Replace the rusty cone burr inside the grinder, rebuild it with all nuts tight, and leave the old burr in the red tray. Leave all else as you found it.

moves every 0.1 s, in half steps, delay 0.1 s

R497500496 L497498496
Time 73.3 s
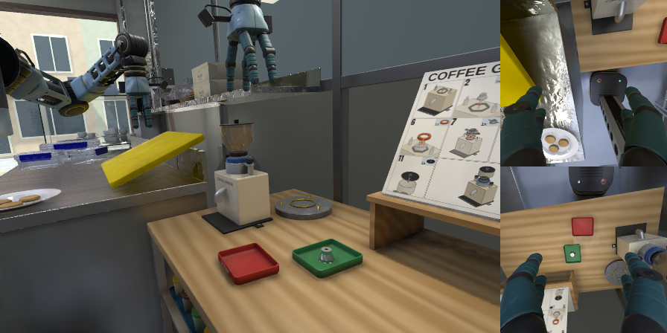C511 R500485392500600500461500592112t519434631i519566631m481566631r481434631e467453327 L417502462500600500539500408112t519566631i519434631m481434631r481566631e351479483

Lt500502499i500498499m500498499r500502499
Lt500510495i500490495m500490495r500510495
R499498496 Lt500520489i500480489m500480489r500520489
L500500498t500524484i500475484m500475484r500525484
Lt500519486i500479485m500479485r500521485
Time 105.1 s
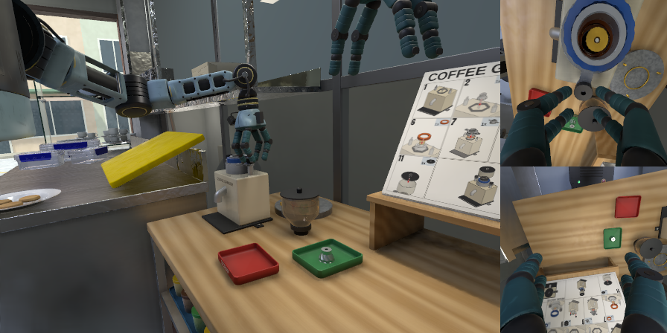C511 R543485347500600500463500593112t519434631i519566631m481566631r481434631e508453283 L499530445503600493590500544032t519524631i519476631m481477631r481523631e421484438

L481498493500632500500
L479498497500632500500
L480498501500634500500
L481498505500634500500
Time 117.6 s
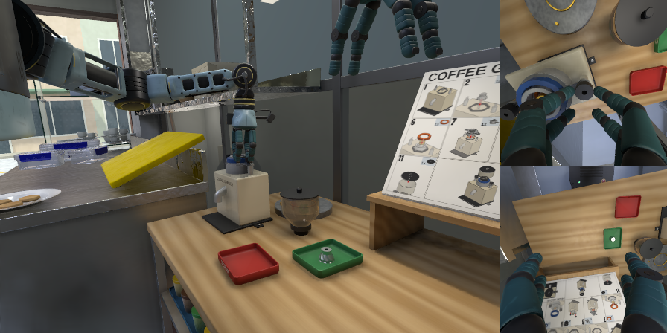C511 R543485347500600500463500593112t519434631i519566631m481566631r481434631e508453283 L492530448492600498520500402023t519521631i519481631m481481631r481519631e421480439

L499498494500484500500t500495498i500506498m500506498r500494498
L501498492500466500500t500490496i500515494m500514494r500486494
L500498490500446500500t500485493i500523489m500521490r500479490
L504498487500416500500t500485494i500523489m500518491
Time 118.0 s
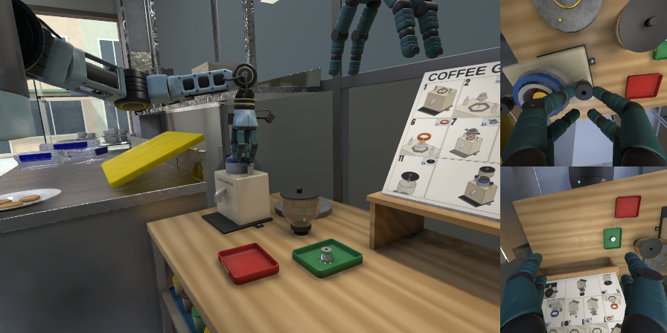C511 R543485347500600500463500593112t519434631i519566631m481566631r481434631e508453283 L493530447492600496538500407019t519518630i519482631m481493627r481507627e421480439

L508496485502392500500t500484494i500524489m500513494r500487494
L512496484502376500500m500511495r500489495
L514496488502370500500
L517496491500368500500
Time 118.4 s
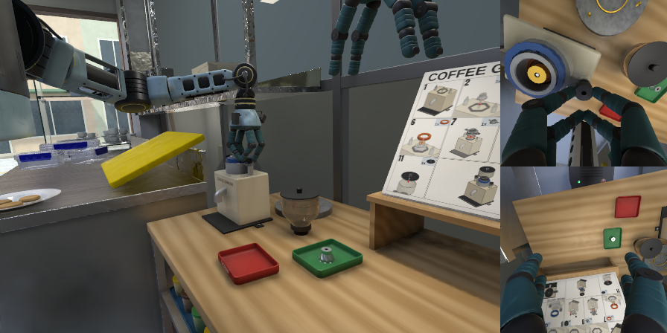C511 R543485347500600500463500593112t519434631i519566631m481566631r481434631e508453283 L495530444496600492593500462019t518518630i519483630m481495627r481506627e421482438

L517496493500368500500
L518496497500368500500
L518496501502368500500
L517496505502368500500
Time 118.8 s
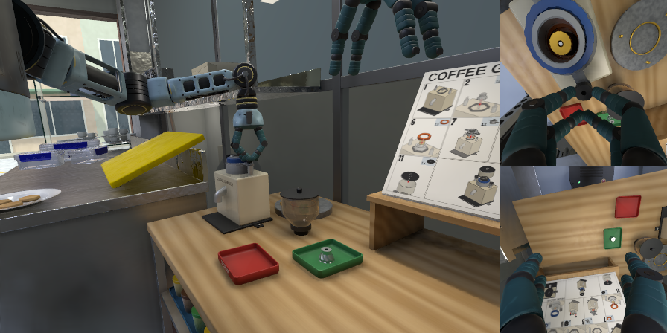C511 R543485347500600500463500593112t519434631i519566631m481566631r481434631e508453283 L498530444502600492595501531019t518517630i519483630m481495627r481506627e421483438

L515496508502370500500
L512496512502370498500
L509496515500370500500
L505496515500368500500
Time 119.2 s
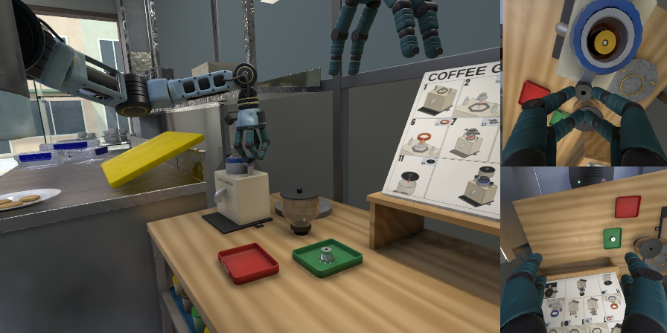C511 R543485347500600500463500593112t519434631i519566631m481566631r481434631e508453283 L501530447507600497535500594019t518517630i519482631m481495627r481506627e421484438

L503496516500368500500
L499496516502370500500
L495496517502370500500
L490496516502370500500
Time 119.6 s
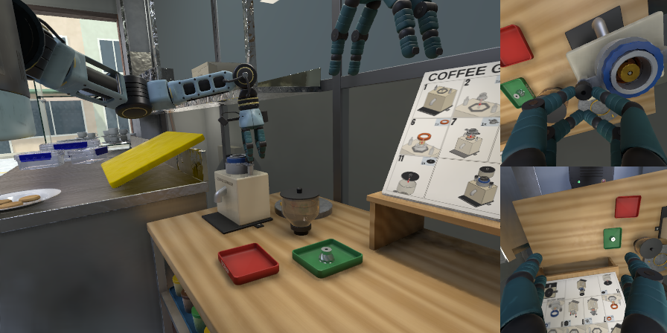C511 R543485347500600500463500593112t519434631i519566631m481566631r481434631e508453283 L501530451508600503458500591019t519517630i519482631m481495627r481506627e421485437

L488496514500376500500
L491496508500412500500
L494496503
hold
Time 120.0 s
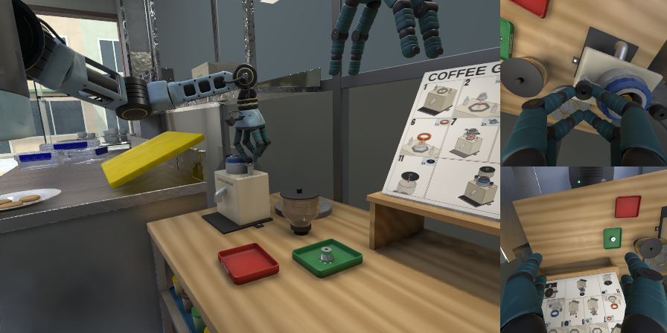C511 R543485347500600500463500593112t519434631i519566631m481566631r481434631e508453283 L500530452505600506420500561019t519517630i519482631m481495627r481506627e421486437

hold
hold
L501496496500524500500t500489496i500519492m500508496r500491496
L505496493500552500500t500496499i500507498m500503499r500497499
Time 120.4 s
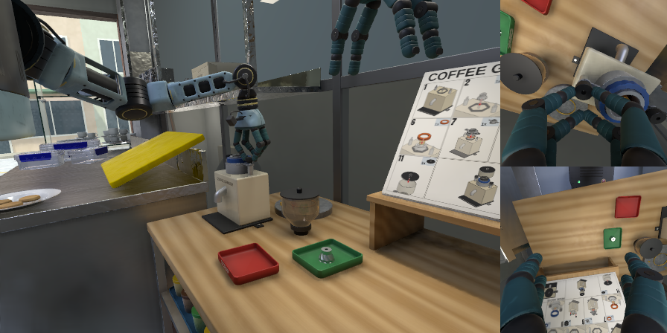C511 R543485347500600500463500593112t519434631i519566631m481566631r481434631e508453283 L500530452505600506422500562019t519517630i519482631m481495627r481506627e421486437

L506496487500586500500t500501500i500499500m500499500r500501500
L507496483500612500500t500503500i500497500m500497500r500503500
L505498479500628500500t500505500i500495500m500495500r500505500
L502498477500634500500t500506500i500494500m500489502r500511502
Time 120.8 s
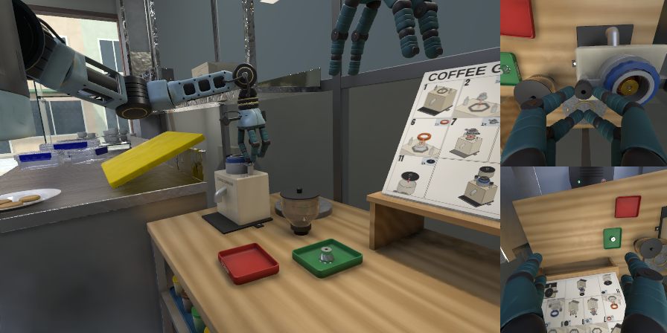C511 R543485347500600500463500593112t519434631i519566631m481566631r481434631e508453283 L501530450508600501481500598027t519521631i519478631m481491627r481510627e421485437

L498498478500634500500t500504500i500496500m500487503r500512503
L494498479500634500500t500501500i500499500m500489503r500511503
L490498479500634500500m500492502r500507502
L487498480500634500500r500505501
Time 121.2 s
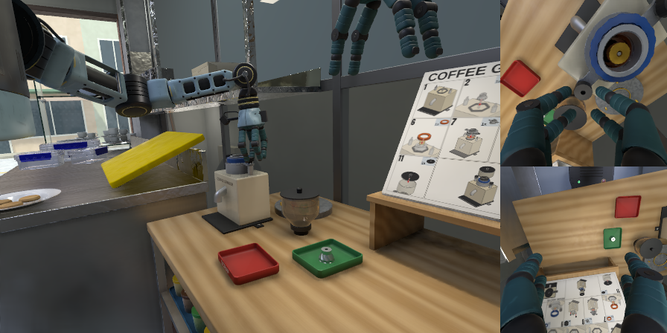C511 R543485347500600500463500593112t519434631i519566631m481566631r481434631e508453283 L501530446506600495558500581031t519524631i519476631m481479630r481521630e421484438

L483498483500634500500m500497501
L482498487500634500500
L480498491500634500500
L479498493500634500500
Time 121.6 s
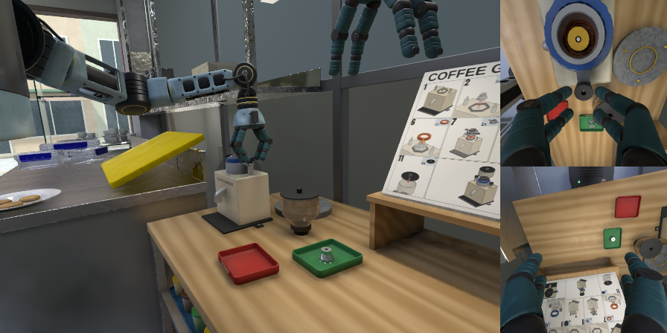C511 R543485347500600500463500593112t519434631i519566631m481566631r481434631e508453283 L498530444501600492597500523031t519523631i519476631m481477631r481523631e421482438

L477498498500634500500
L478498504500634500500
L481498507500634500500
L484498511500634500500
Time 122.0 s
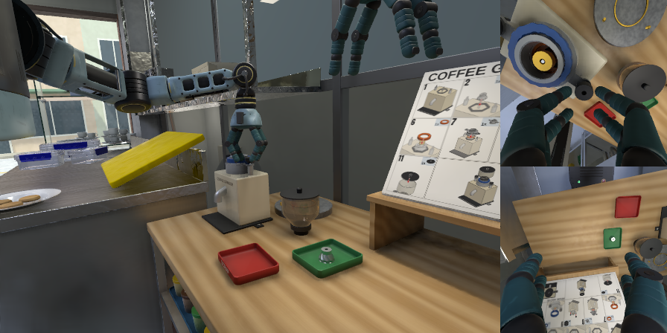C511 R543485347500600500463500593112t519434631i519566631m481566631r481434631e508453283 L494530445495600494577500437031t519523631i519476631m481477631r481523631e421481439

L486498512500634500500
L490498514500628500500
L493498509500590500500
hold
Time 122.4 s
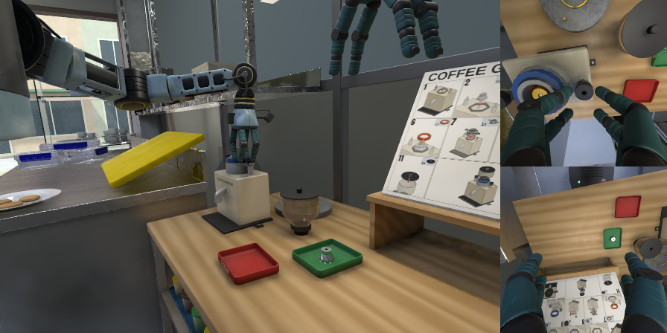C511 R543485347500600500463500593112t519434631i519566631m481566631r481434631e508453283 L492530448492600498521500402030t519523631i519477631m481477631r481523631e421480439

hold
L498498498500502500500
Lm500499500
hold
Lt500496500i500505500m500504500r500496500
L499498496500498500500
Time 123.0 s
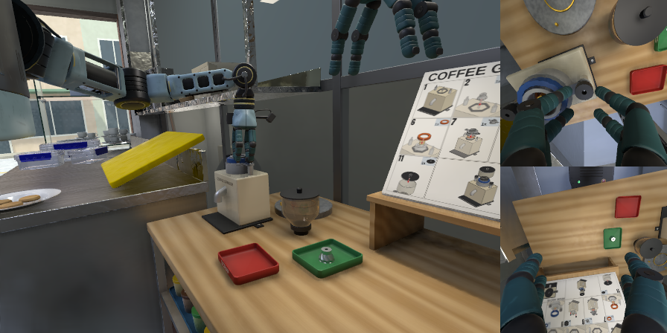C511 R543485347500600500463500593112t519434631i519566631m481566631r481434631e508453283 L492530448492600499518500402030t519523631i519477631m481478631r481523631e421479439

L499498496500496500500m500504500r500496500
L499498496500490500500t500501500i500505500m500505500r500496500
L499498494500484500500i500499500r500496500
L499498492500466500500t500497500i500504499m500504499r500497499
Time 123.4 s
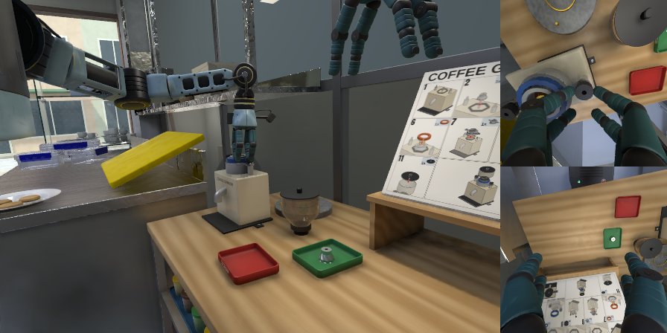C511 R543485347500600500463500593112t519434631i519566631m481566631r481434631e508453283 L492530448492600498523500403024t519522631i519481631m481483631r481518631e421479439

L500498488500446500500t500490498i500513495m500511496r500489496
L504498485500416500500t500484495i500523490m500519491r500481491
L510498484500392500500t500485494i500524489m500520490r500480491
L512498484500376500500t500484494i500525489m500515493r500485493
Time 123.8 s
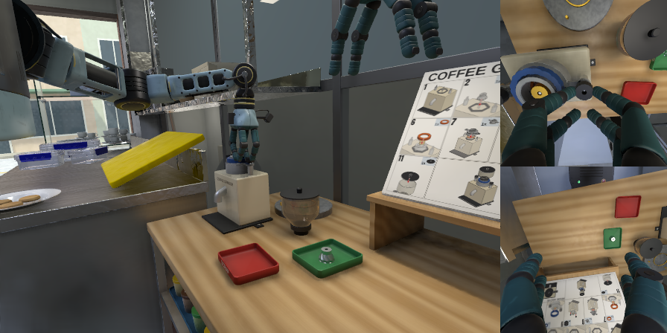C511 R543485347500600500463500593112t519434631i519566631m481566631r481434631e508453283 L493530446493600495556500417019t519518630i519483630m481494627r481507626e421480439

L514498486502370500500
L516498489502368500500r500489495
L519498493500368500500
L520496497500368500500
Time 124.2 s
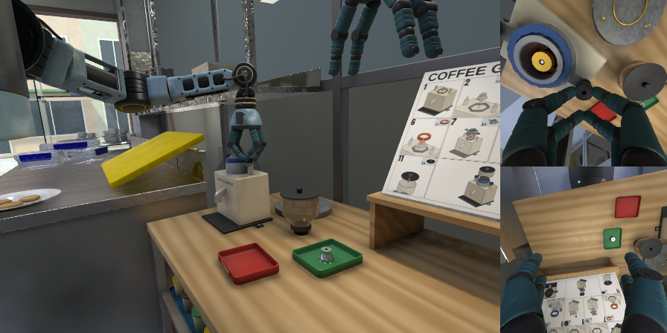C511 R543485347500600500463500593112t519434631i519566631m481566631r481434631e508453283 L496530444498600492598500480018t519518630i519483631m481495627r481506627e421482438

L518498501500368500500
L517498505500368500500
L516498510502368500500
L512498512502370500500
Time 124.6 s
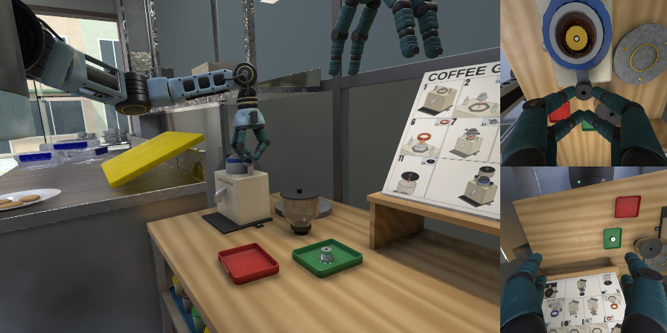C511 R543485347500600500463500593112t519434631i519566631m481566631r481434631e508453283 L500530445505600493576501565018t519517630i519483631m481495627r481506627e421483438

L511498514502370500500e505514493
L507496515500368498500
L503496518500368498500
L499494518500368500500
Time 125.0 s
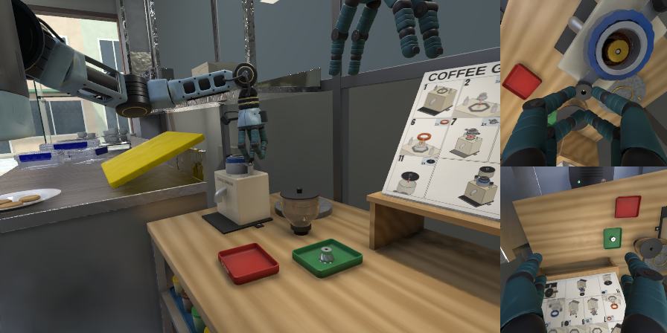C511 R543485347500600500463500593112t519434631i519566631m481566631r481434631e508453283 L501530448508600498517500599018t519517630i519483631m481495627r481506627e421485437

L495494517502370500500
L490494516502368500500
L488492512502376500500
L489494508500412500500
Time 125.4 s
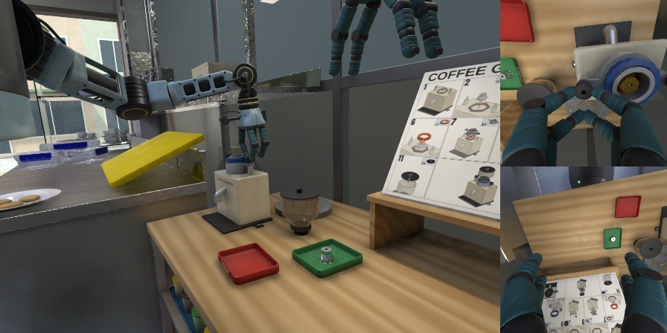C511 R544485347500600500463500593112t519434631i519566631m481566631r481434631e508453283 L500530452507600506434500575018t519517630i519483631m481495627r481506627e421486437

L494494503
hold
hold
hold
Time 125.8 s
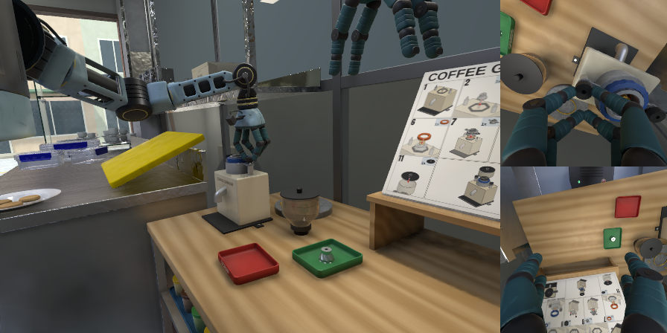C511 R543485347500600500463500593112t519434631i519566631m481566631r481434631e508453283 L500530452505600507420500560018t519517630i519483631m481495627r481506627e422486437

L501496496500524500500t500492497i500513495m500506497r500494497
L505498491500550500500t499500500i500501500m500499500r500499500
L506498487500586500500t500502500i500498500m500498500r500502500
L507498483500612502500t500504500i500496500m500496500r500504500
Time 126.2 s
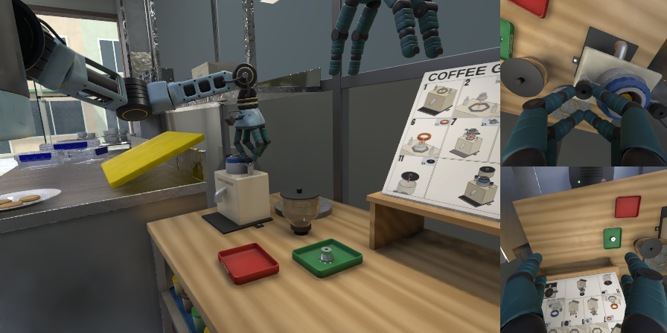C511 R543484347500600500463500593112t519434631i519566631m481566631r481434631e508453283 L501530451507600505438500578022t519519631i519481631m481493627r481507627e421486437

L505500481500628500500t500505500i500495500m500490502r500510502
L502500477500634500500t500506501i500495500m500488503r500512503
L496498478500634500500t500502500i500497500m500488503r500511503
L494498477500634500500i500499500m500491502r500508502
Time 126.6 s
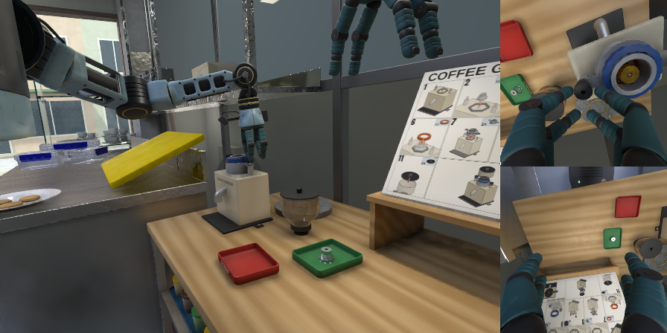C511 R544485347500600500463500593112t519434631i519566631m481566631r481434631e508453283 L502530449508600500501500600032t519524631i519476631m481485629r481516629e421485437

L490498479500632500500t500499500
L487498482500632500500m500496501r500503501
L483498485500632500500r500502501
L484498486500626500500
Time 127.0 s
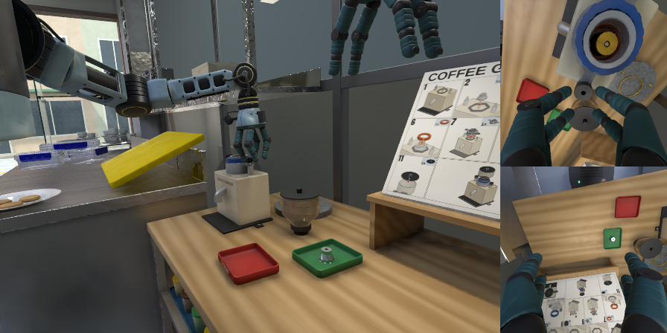C511 R543485347500600500463500593112t519434631i519566631m481566631r481434631e508453283 L500530446505600494573500568032t519524631i519476631m481478631r481522631e421483438

L486498490500588500500
L493496493500546500500r500501500
hold
hold
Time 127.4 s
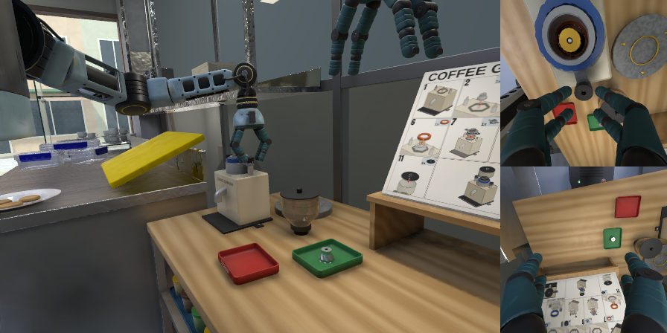C511 R543485347500600500463500593112t519434631i519566631m481566631r481434631e508453283 L498530444502600492597500525032t519524631i519476631m481477631r481523631e421483438

hold
L500498498500498500500t500495500i500506500m500505500r500495500
L500500498500494500500
L500498498500490500500t500495500i500506500m500505500r500495500
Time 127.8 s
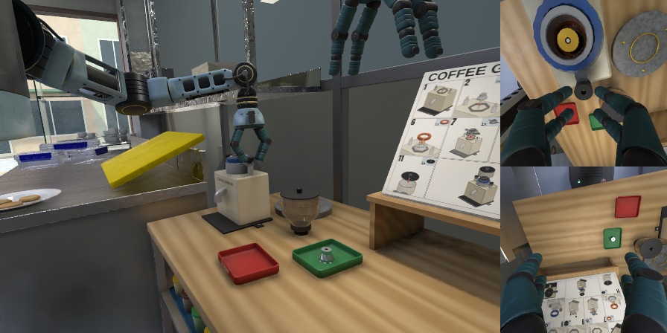C511 R543485347500600500463500593112t519434631i519566631m481566631r481434631e508453283 L498530444502600492597500526025t519520631i519479631m481480631r481521631e421483438

L500498498500484498500t500495500i500505500m500505500r500495500
L502498500500466498500t500495498i500509497m500508497r500492497
L506498501500446500500t500489496i500518493m500516494r500484494
L509498505500416500500t500484493i500525488m500521490r500479490
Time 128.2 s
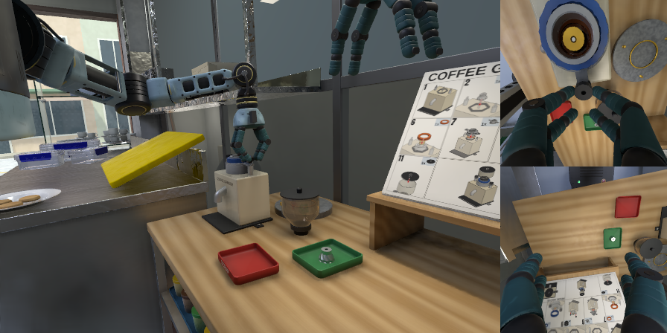C511 R543485347500600500463500593112t519434631i519566631m481566631r481434631e508453283 L499530445504600492590500543021t519518631i519482631m481488629r481512629e421483438

L511498508500394500500
L510498511502378500500t500483493i500526488m500512494r500488494
L508498513502372500500t500484494
L505496515500372500500
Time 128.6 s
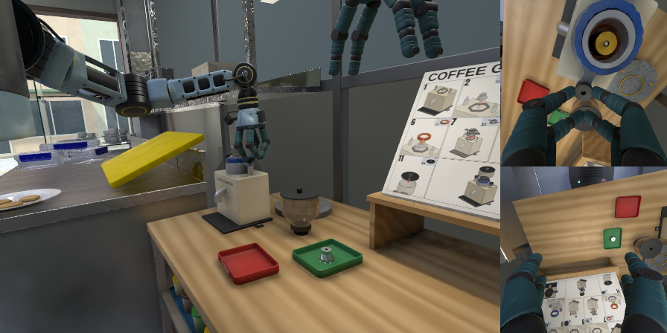C511 R543485347500600500463500593112t519434631i519566631m481566631r481434631e508453283 L501530447507600497542500591019t519517630i519482631m481495626r481506626e421484438

L503496516500372500500
L499496516500372500500
L494496515500372500500
L490494514500372500500
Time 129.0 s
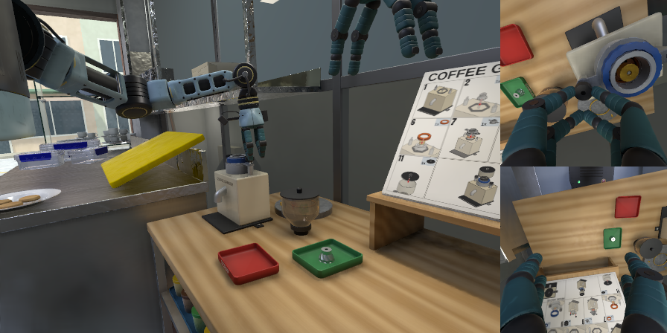C511 R543485347500600500463500593112t519434631i519566631m481566631r481434631e508453283 L501529451508600503458500591019t519517630i519482631m481495627r481506626e421485437

L488496512500378500500
L491496508502414500500
L494498503502456500500
hold
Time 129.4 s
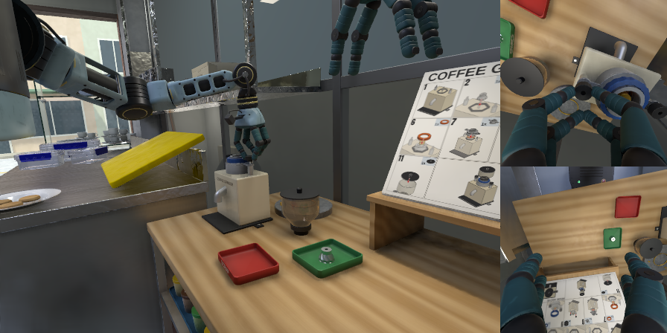C511 R543485347500600500463500593112t519434631i519566631m481566631r481434631e508453283 L500529452505600507421500562019t519517630i519482631m481495627r481506626e422486437

hold
hold
L499484496500504500500
L497472494500512500500t500486495i500524490m500509496r500491496
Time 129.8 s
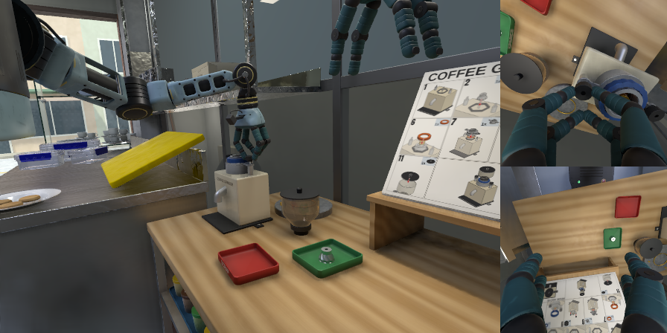C511 R543485347500600500463500593112t519434631i519566631m481566631r481434631e508453283 L500528452505600507421500562019t519517630i519482631m481495627r481506626e422485437

L488466490498534502500i500523490
L472470478499560504500m500508496r500492496
L444492457499584504500t499487495r500492496
L418518434499594504500m500508496
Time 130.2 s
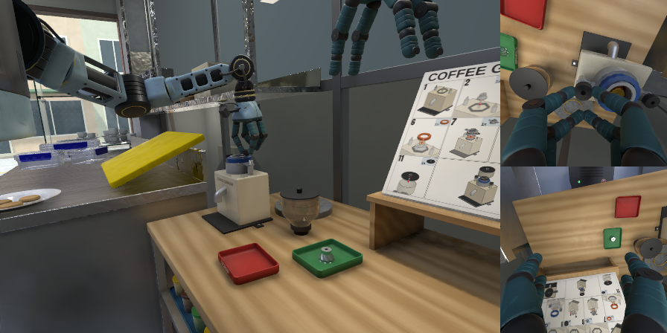C511 R544485347500600500463500593112t519434631i519566631m481566631r481434631e508453283 L496524449505600505443499582019t519517630i519482631m481494627r481506627e417484439

L398544420497590505500i500522491
L390560413497584505500
L392576412497584505500
L399588417496588503500
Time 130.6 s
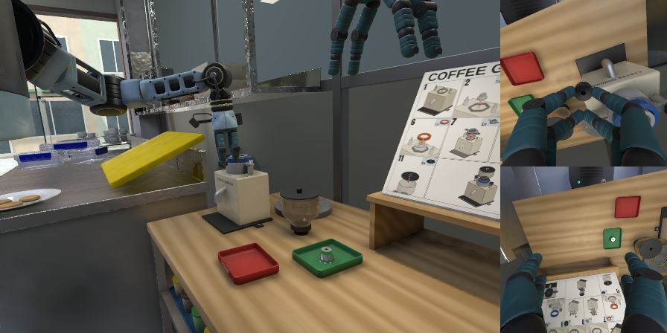C511 R543484347500600500463500593112t519434631i519566631m481566631r481434631e508453283 L476536433505600502499498600019t518517630i519482631m481494627r481506627e399482442

L408602424494596503500
L418612434494600501500
L432626446496604499500
L446632458495602497500
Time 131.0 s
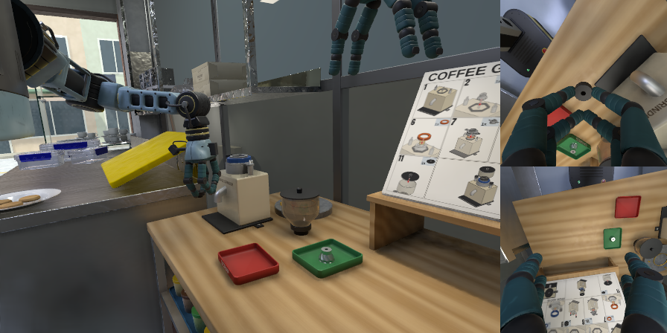C511 R543485347500600500463500593112t519434631i519566631m481566631r481434631e508453283 L463556423504600496556500583019t518517630i519482631m481494627r481506627e389480442

L465626471497590496500
L479608483497574496500
L489578492499548496500
L495552495500526498500
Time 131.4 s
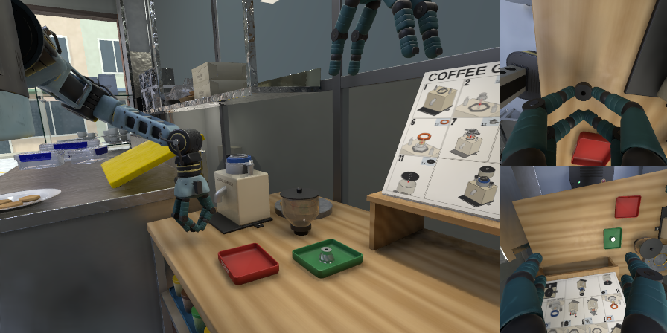C511 R544485347500600500463500593112t519434631i519566631m481566631r481434631e508453283 L460574420504600493585501553019t518517630i519482631m481494627r481506627e390486440

L497526496t501487496i499522491m500507497r500493497
hold
hold
hold
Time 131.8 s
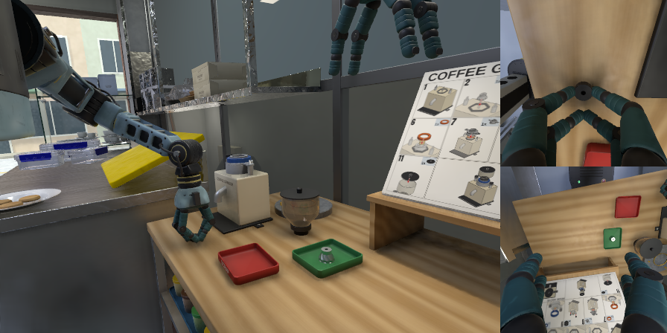C511 R543485347500600500463500593112t519434631i519566631m481566631r481434631e508453283 L459577420504600493586500551019t519517631i519482631m481494627r481506627e390488439

hold
hold
L500498500
L502498500
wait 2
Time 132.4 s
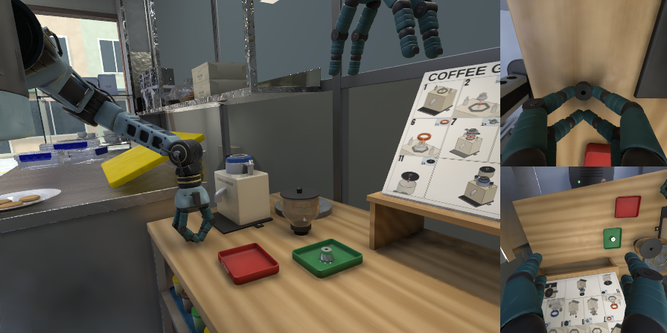C511 R543485347500600500463500593112t519434631i519566631m481566631r481434631e508453283 L460577420504600493586500551019t519517631i519482631m481494627r481506627e391488439

hold
Lt500490497i499517494m500506498r500494498
Lt500497499i500506498m500502499r500498499
Lt500501500i500499500m500499500r500501500
Lt500503500i500497500m500497500r500503500
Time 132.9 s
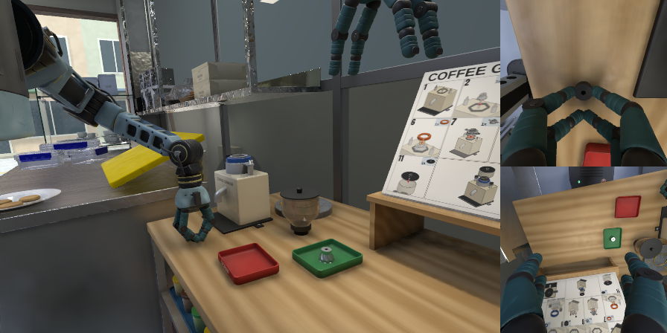C511 R543485347500600500463500593112t519434631i519566631m481566631r481434631e508453283 L460577420504600493586500551020t519518631i519481631m481494628r481507628e391488439

Lt500505500i500495500m500495500r500505500
Lt500507500i500494500m500488502r500512502
Lt499504500i500496500m500487503r500513503
Li500499500m500488503r500511503
